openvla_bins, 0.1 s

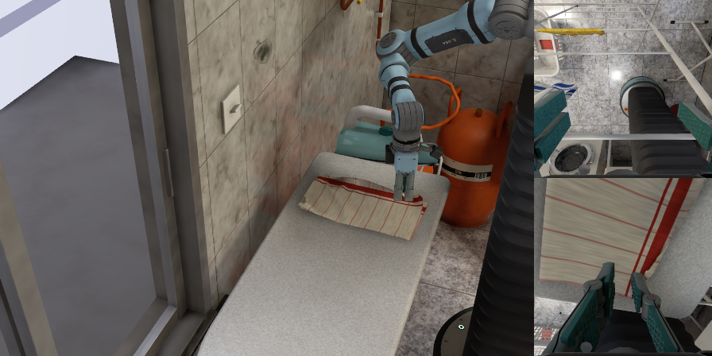R 335 31 1749, 8 74 67, 9 -68 73, 20. L 739 69 1094, 2 81 59, -93 -21 32, 120. Camera 2008, -2 -81 -59

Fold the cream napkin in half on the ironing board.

134 135 129 122 128 131 43 128 128 128 128 128 128 255
